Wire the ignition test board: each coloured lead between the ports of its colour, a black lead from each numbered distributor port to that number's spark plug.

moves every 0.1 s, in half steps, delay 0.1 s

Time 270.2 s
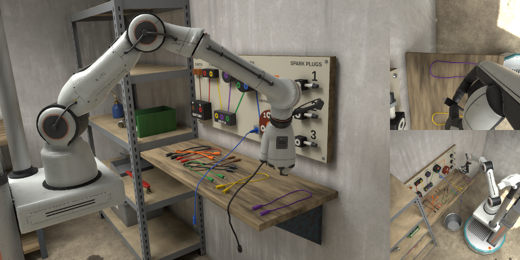C515 R566602535501550586496586450000t525550654i526579656m509564589r486561579l469560572e468493496

R505488511522472487500t505516493i503486492m500500499r499501499l500500499
R498488512522472487500t505514493i503487492
R492490511520474489500t505517492i503485491
R492490515515478490500t505520490i503482489m500500501l501500501
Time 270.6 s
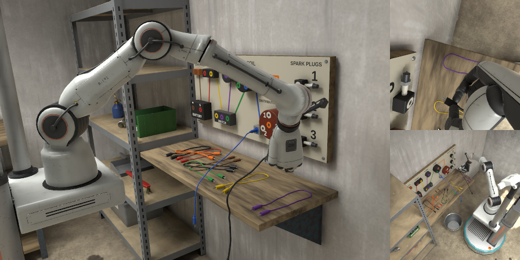C515 R566599539485537592513592464000t525550654i527579657m509564588r485562578l468560571e472498493

R499492522511484493500t505522489i504480487r500500501
R509492525508490497500t506525487i505478485
R506496517504496499500t506524487i503477484
Ri504478485
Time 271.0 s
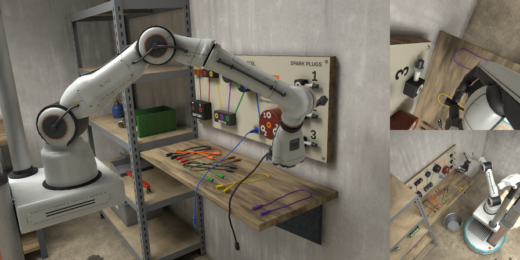C515 R566597544476531592521594473000t525550654i526579656m509564589r485562579l468560572e475502493

hold
hold
hold
hold
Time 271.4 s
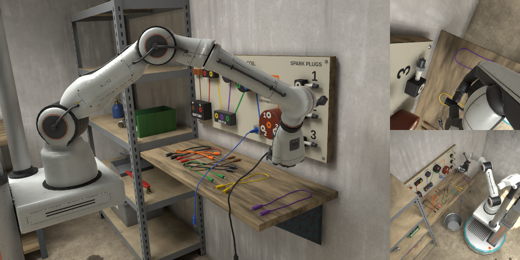C515 R566597544477531592521594473000t525550654i526579656m509564589r485562579l468560572e475502494

R501498496
hold
hold
hold
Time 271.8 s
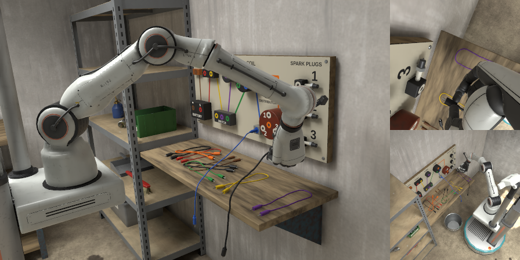C515 R566597544477531592521594473000t525550654i526579656m509564589r485562579l468560572e475502493

hold
hold
hold
hold
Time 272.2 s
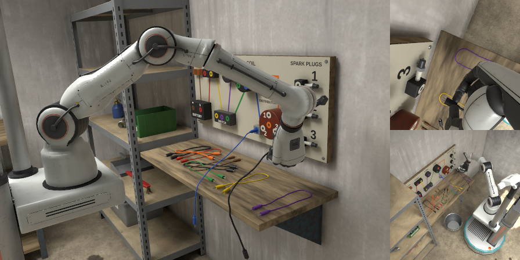C515 R566597544477531592521594473000t525550654i526579656m509564589r485562579l468560572e475502493

hold
hold
hold
hold
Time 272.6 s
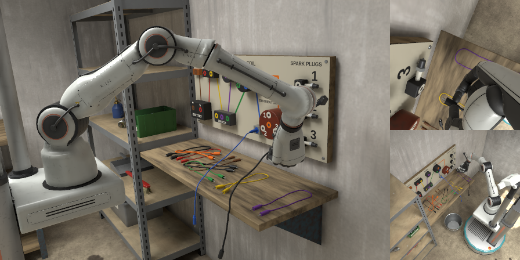C515 R566597544477531592521594473000t525550654i526579656m509564589r485562579l468560572e475502493

hold
hold
hold
hold
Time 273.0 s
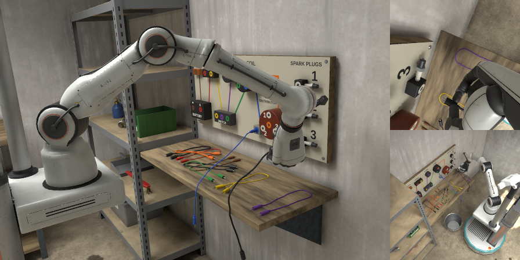C515 R566597544477531592521594473000t525550654i526579656m509564589r485562579l468560572e475502493

hold
hold
hold
hold
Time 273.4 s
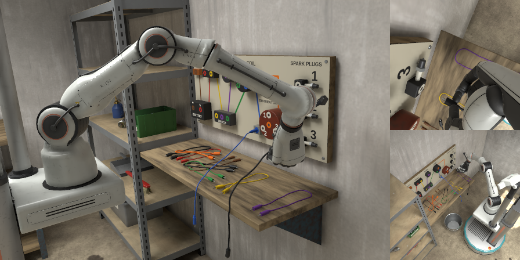C515 R566597544477531592521594473000t525550654i526579656m509564589r485562579l468560572e475502493

hold
hold
hold
hold
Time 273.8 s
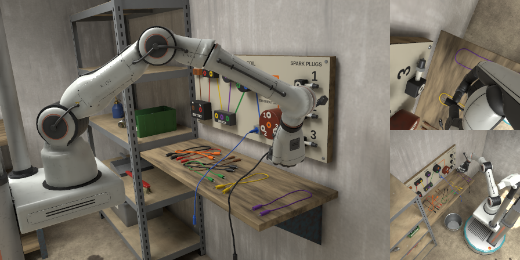C515 R566597544477531592521594473000t525550654i526579656m509564589r485562579l468560572e475502493

hold
hold
hold
hold
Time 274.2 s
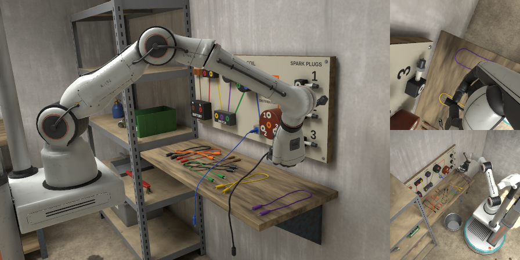C515 R566597544477531592521594473000t525550654i526579656m509564589r485562579l468560572e475502493

hold
hold
hold
R517500508500496500500
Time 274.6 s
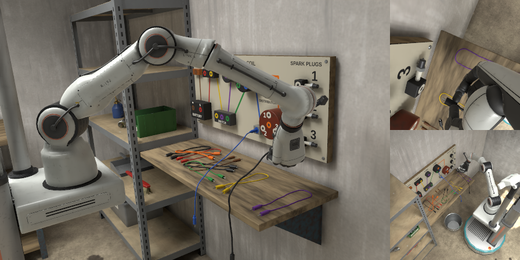C515 R566597544477531592521594473000t525550654i526579656m509564589r485562579l468560572e475502493

R536498517500492502500
R543500522498490502500
R538500519498492502500
R528498516500494502500
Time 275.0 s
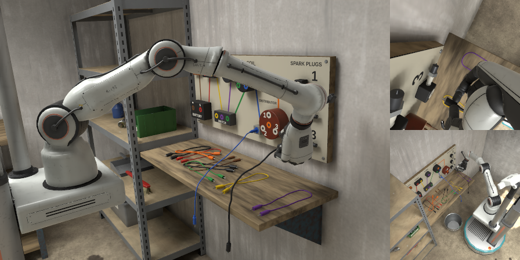C515 R573597548471532590522594473000t525550654i526579656m509564589r485562579l468560572e480511495

R517500508
R508500501
hold
hold
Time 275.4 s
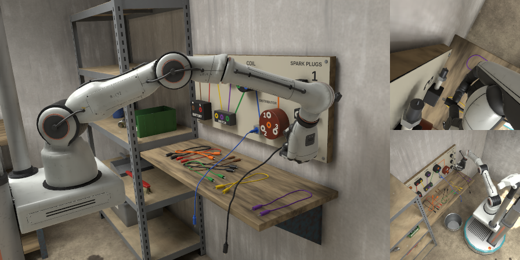C515 R576596550469532589521594473000t525550654i526579656m509564589r485562579l468560572e484519497

hold
hold
hold
hold
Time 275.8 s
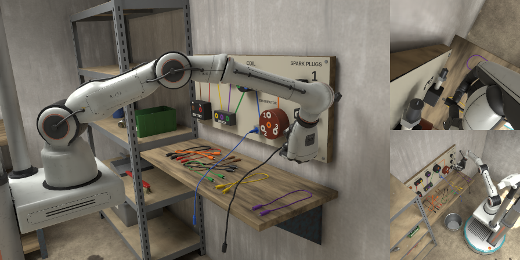C515 R576596550469532590521594474000t525550654i526579656m509564589r485562579l468560572e483519497

R498500498500498500500
hold
hold
R502498500
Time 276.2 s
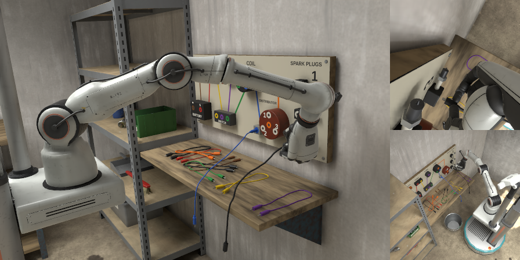C515 R576597550469532589522594474000t525550654i526579656m509564589r485562579l468560572e484519497

R506498501
R506498501
R504498501
R502500500t507524487
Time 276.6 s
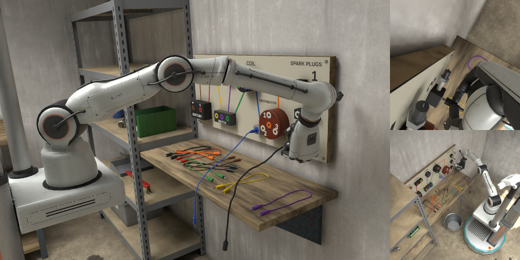C515 R578596551469532589521594474000t525550654i526579656m509564589r485562579l468560572e484521497

R502500500
R504498501
R504498501
R504498503
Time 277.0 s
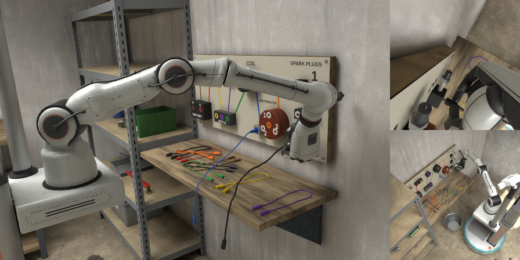C515 R578596551468532589521594474000t525550654i526579656m509564589r485562579l468560572e485523497

R506498503
hold
R496500497
hold
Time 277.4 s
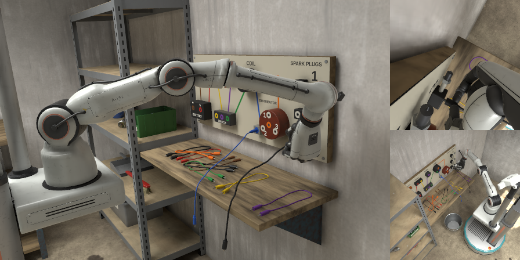C515 R579596551469532589521594474000t524551654i526579656m509564589r485562579l468560572e485524497

hold
hold
hold
hold
